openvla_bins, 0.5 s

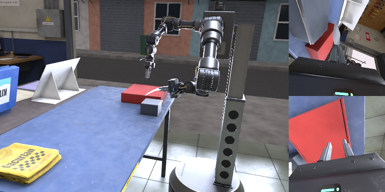R 24 -154 1860, -12 97 20, 28 -16 95, 35. L 106 -45 1491, -77 2 64, -20 -96 -22, 0. Base. Camera 1331, 4 -96 -28

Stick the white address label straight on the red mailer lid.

126 127 116 132 127 124 81 128 118 159 128 128 128 0 128 128 128
